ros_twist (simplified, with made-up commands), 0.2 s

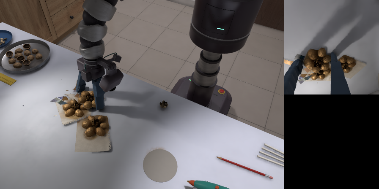R 689 -250 15, 19 9 -98, 22 97 14, 110. Camera 1077 161 718, -56 -32 -76, -50 87 0

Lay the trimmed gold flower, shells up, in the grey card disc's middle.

twist: {linear: {x: 0.002, y: -0.001, z: -0.001}, angular: {x: -0.03, y: -0.02, z: 0.00}}
gripper: {position: 0.096}
